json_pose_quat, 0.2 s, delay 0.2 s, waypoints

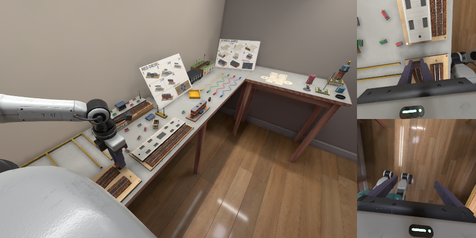R 344 -275 376, 0 0 -100, 0 -100 0, 128. L 275 459 37, 0 0 -100, 0 -100 0, 25. Base. Head 37 39. Camera 137 51 553, 62 47 -63, 60 -80 0
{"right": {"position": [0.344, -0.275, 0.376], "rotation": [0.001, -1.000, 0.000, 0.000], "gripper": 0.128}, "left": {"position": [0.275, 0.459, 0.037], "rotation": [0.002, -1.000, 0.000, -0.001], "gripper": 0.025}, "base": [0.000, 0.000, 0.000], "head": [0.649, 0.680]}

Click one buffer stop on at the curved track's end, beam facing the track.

{"right": {"position": [0.345, -0.274, 0.377], "rotation": [0.000, -1.000, 0.000, 0.000]}, "left": {"position": [0.275, 0.458, 0.039], "rotation": [-0.001, -1.000, 0.001, -0.001], "gripper": 0.000}, "head": [0.634, 0.674]}
